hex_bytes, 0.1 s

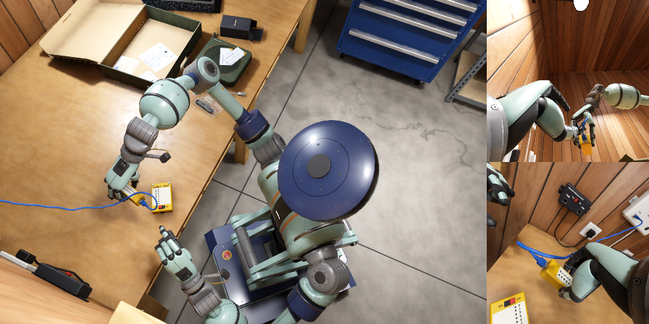R -294 993 418, -7 100 2, -65 -3 -76, 26, tips 14 24 125, 25 64 126, 6 65 126, -10 42 56. L -166 971 289, -52 6 85, 23 97 8, 21, tips 15 -22 124, 15 -72 126, 6 -44 74, -10 -40 66. Camera 1142, 4 88 46, 100 -4 0

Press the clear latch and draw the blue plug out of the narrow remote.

800800800800800800E318008008008008008008008008008008008007D97D88B67BA7ED884C68800800800800800800800800800800800800
